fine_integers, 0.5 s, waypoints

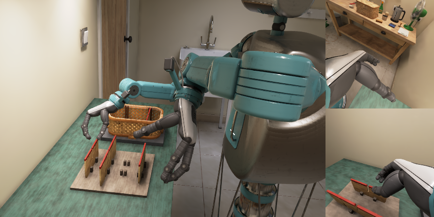R 615 8 116, 0 60 -80, 100 1 0, 22, tips 15 28 124, 21 66 126, 4 65 125. L 370 380 298, 72 31 -62, 62 -69 38, 96, tips 15 12 123, 21 -106 124, 4 -106 125. Base. Camera 325 898 623, 5 -92 -39, -99 -8 7
61503,845,11584,-18386,-18595,-6209,2242,1523,2803,12393,2059,6562,12561,445,6527,12535,36988,38023,29814,25070,12159,13518,9600,1515,1197,12310,2120,-10564,12425,409,-10617,12530,0,0,0

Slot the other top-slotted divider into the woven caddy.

61547,1920,7809,-18381,-18596,-6210,1034,1528,3438,12443,2110,5772,12569,446,5879,12540,36993,38028,29811,25070,12159,13518,9600,1515,1195,12311,2120,-10562,12425,409,-10616,12531,6,-12,0
